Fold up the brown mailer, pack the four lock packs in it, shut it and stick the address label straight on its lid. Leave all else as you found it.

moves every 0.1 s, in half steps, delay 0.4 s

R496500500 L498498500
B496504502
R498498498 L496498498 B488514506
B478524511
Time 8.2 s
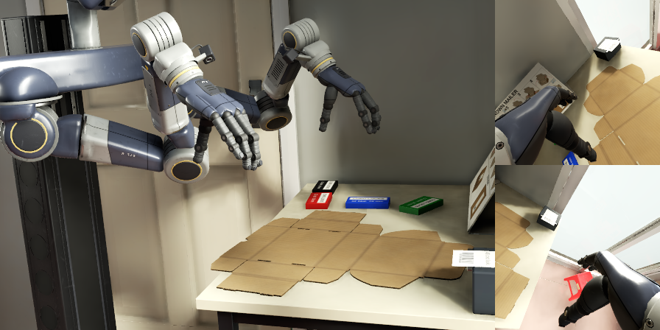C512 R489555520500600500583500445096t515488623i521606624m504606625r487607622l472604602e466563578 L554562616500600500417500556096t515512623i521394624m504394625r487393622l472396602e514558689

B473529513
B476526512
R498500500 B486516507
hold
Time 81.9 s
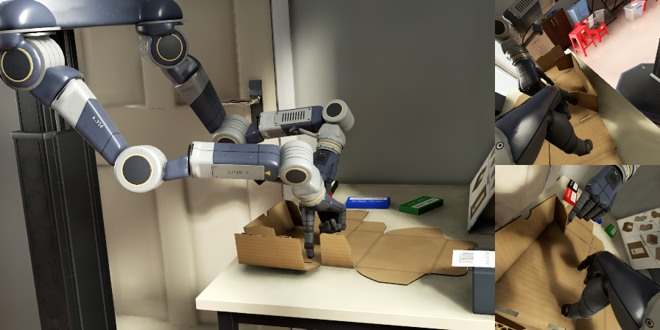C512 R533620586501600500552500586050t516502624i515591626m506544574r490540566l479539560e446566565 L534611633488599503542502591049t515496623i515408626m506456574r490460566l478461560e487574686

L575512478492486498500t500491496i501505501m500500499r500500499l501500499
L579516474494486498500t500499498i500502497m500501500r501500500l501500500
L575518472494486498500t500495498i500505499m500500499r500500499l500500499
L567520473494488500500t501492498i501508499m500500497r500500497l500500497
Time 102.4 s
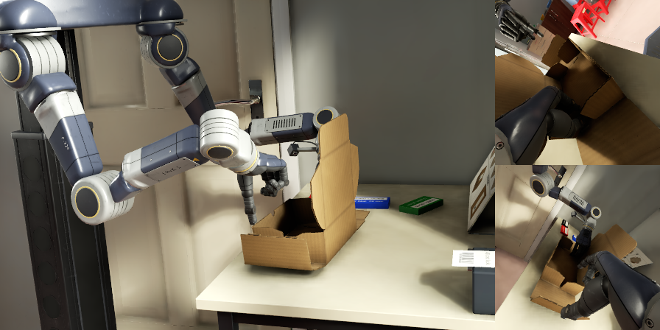C512 R504587560513596524547472584062t515496625i517599626m505546596r490538581l479537567e427577555 L544616621523597488546500589000t519454622i522439628m503446624r490460566l478461560e481578683

Rr500511499l501510496
Rr500506499
Rl500504498
hold
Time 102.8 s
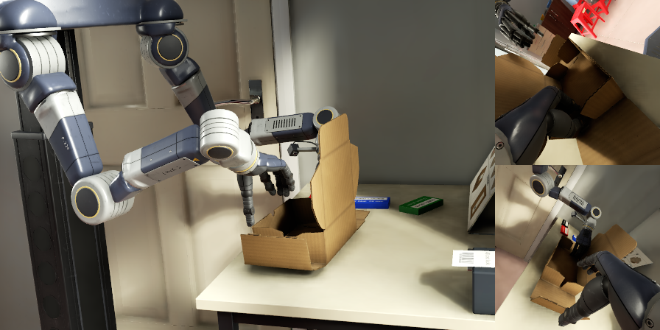C512 R504587560513596524547472584096t515488623i520601626m504602625r488598623l472596606e427577555 L544616621523597488546500589000t519454622i522439628m503446624r490460566l478461560e481578683

hold
hold
hold
hold
hold
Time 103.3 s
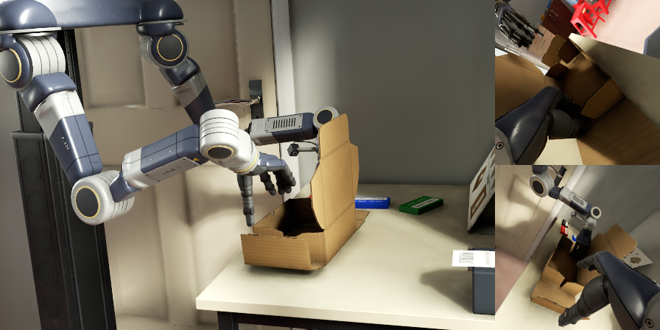C512 R504587560513596524547472584096t515488623i520601626m504607626r488606621l472603603e427577555 L544616621523597488546500589000t519454622i522439628m503446624r490460566l478461560e481578683

hold
hold
hold
hold
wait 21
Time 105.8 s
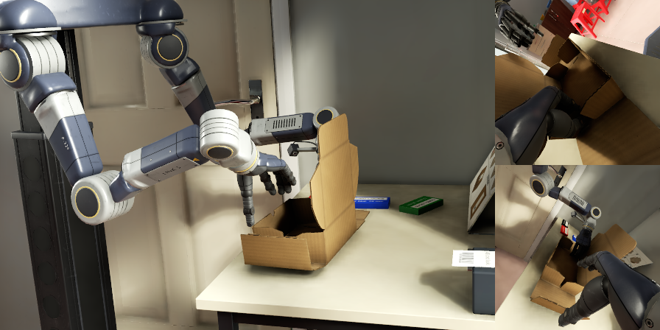C512 R504587560513596524547472584096t515488623i520602625m504607626r488606621l472604602e427577555 L544616621523597488546500589000t519454622i522439628m503446624r490460566l478461560e481578683

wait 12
R502524498512498493500 L496516504
R506550494523496487500 L496518504
R508560492529496484500 L496522502
R510558493529498484500 L496524502
R508556500529498484500 L496526504
R508552504527498485500
R506548508527500485500 L496526504
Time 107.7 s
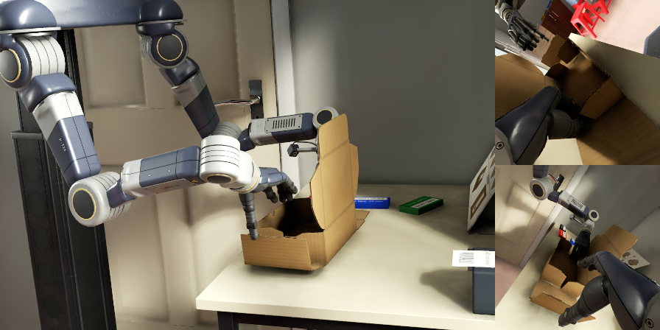C512 R505594560518592536543460581096t515488623i520602625m504607626r488607621l472605602e426578556 L544616621523597488546500589000t519454622i522439628m503446624r490460565l478461560e481578683

R507542514527500487500
R509526520516500491500
R509510522
R509502522
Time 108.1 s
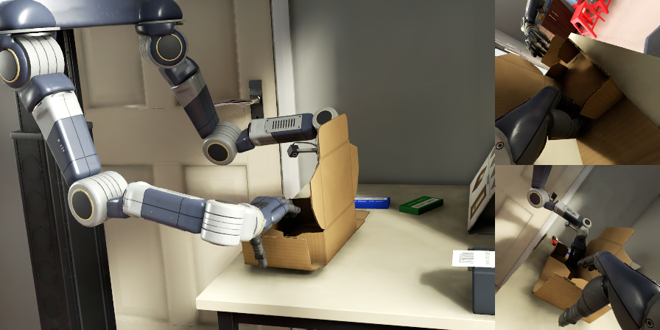C512 R507606560528578556535438570096t515488623i520602625m504607626r488607621l472605602e426577556 L544616621523596488546500589000t519454622i522439628m503447624r490460564l478461559e481578683

R509498522
R509496522
R509494522
R507486518
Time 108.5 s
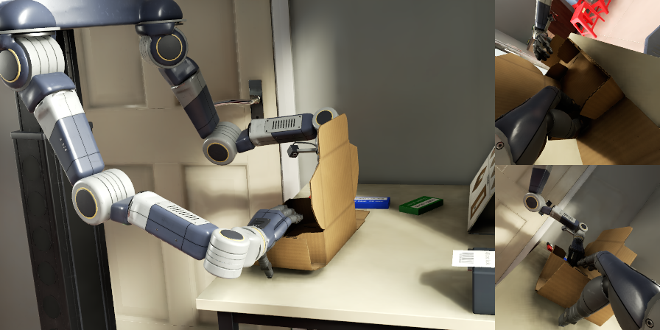C512 R509610564532571563532429563096t515488623i520602625m504607626r488607621l472605602e428576556 L544616621523596488546500589000t519455622i522439628m503447624r490460564l478461559e481578683

R507478514
R507472516
R507468518502500500500t500503501
R509468520504500498500t500504501
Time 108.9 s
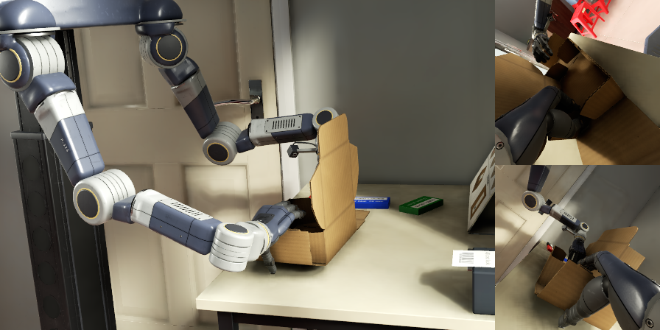C512 R511609569532571563532430563096t515486622i520602625m504607626r488607621l472605602e428577558 L544616621523596488546500589000t519455622i522439628m503447624r490460564l478461559e481578683

R509468520508500496500
R509472520510500495500
R509476520512500495500t501503501
R509480520514500493500t501504501
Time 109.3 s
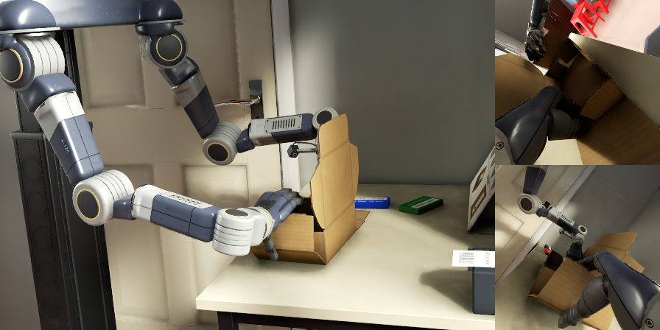C512 R512603572532570563532429563096t515486622i520602625m504607626r488607621l472605602e427578560 L544616621523596488546500589000t519454622i522439628m503447624r490460564l478461559e481578683

R507486518516500491500
R507490514516500491500t500506502
R505492512514500493500
R502494508510500495500t500507502
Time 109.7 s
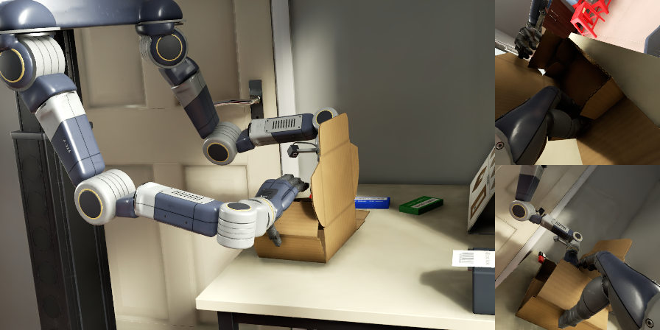C512 R514597576535564569529423557096t515486622i520602625m504607626r488607621l472605602e427578561 L544616621523596488546500589000t519454622i522439628m503447624r490460564l478461559e481578683

hold
Rt500507501
R502500504502500500500
hold
